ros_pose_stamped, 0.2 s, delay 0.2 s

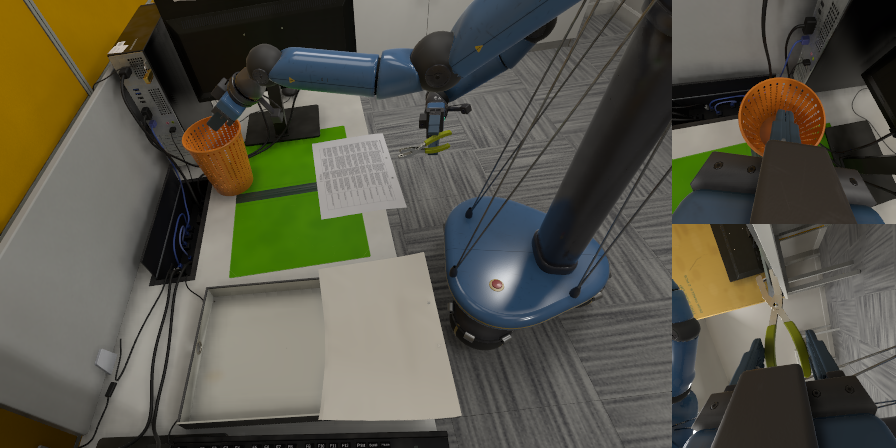R 327 -26 742, 8 100 0, -6 0 -100, 60. L 840 165 949, 76 -9 -65, -13 -99 0, 0. Base. Camera 402 849 1436, 18 -62 -76, -98 -14 -11
right_pose: {position: {x: 0.3268, y: -0.0264, z: 0.7419}, orientation: {x: -0.707, y: 0.050, z: -0.007, w: 0.706}}
right_gripper: {position: 0.0598}
left_pose: {position: {x: 0.8402, y: 0.1648, z: 0.9488}, orientation: {x: 0.905, y: -0.059, z: 0.420, w: 0.025}}
left_gripper: {position: 0.0000}
base: {forward: 0.0000, left: 0.0000, turn_left: 0.000}

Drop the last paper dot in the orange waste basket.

right_pose: {position: {x: 0.3268, y: -0.0265, z: 0.7421}, orientation: {x: -0.706, y: 0.050, z: -0.007, w: 0.706}}
right_gripper: {position: 0.0589}
left_pose: {position: {x: 0.8524, y: 0.1620, z: 0.9464}, orientation: {x: 0.906, y: -0.058, z: 0.419, w: 0.027}}
